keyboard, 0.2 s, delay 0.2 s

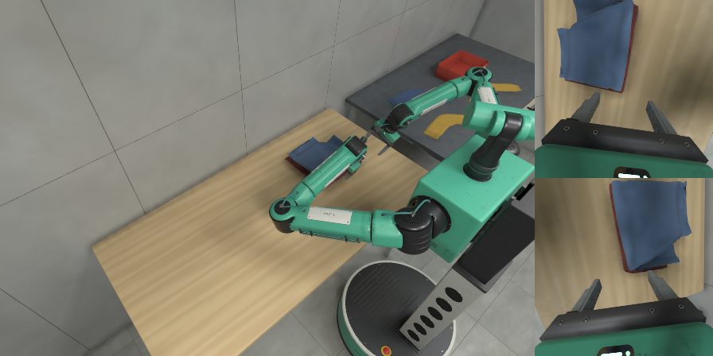R 470 1099 1140, -31 94 13, -61 -30 73, 86. L 300 1100 997, -7 94 34, 61 31 -73, 85. Base. Camera 1287, -1 76 65, 100 1 0

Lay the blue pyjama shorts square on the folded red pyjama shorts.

R> d6 r23 w8 z15 L> a11 r24 s6 z15
